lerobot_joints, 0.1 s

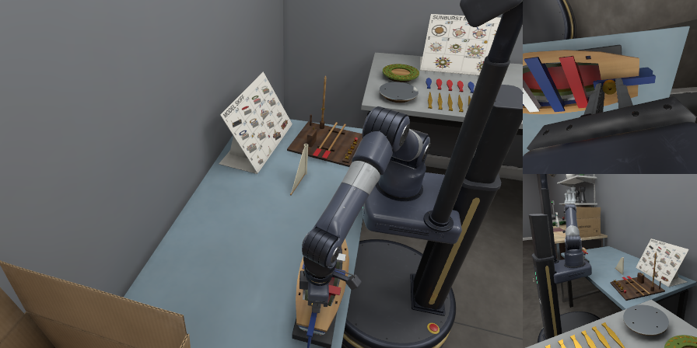R joints -69 56 54 0 70 60, 275 553 892, 0 0 -100, -14 99 0, 24. Torso joints 478. Base. Camera 234 1110 1788, 23 -74 -64, -97 -26 -4
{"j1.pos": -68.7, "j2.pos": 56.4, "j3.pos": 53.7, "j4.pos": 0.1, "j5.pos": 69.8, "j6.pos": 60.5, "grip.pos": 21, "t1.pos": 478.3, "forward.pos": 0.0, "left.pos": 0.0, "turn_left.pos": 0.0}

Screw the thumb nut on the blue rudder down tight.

{"j1.pos": -68.7, "j2.pos": 56.3, "j3.pos": 53.7, "j4.pos": 0.1, "j5.pos": 69.9, "j6.pos": 87.9, "grip.pos": 0, "t1.pos": 478.3, "forward.pos": 0.0, "left.pos": 0.0, "turn_left.pos": 0.0}
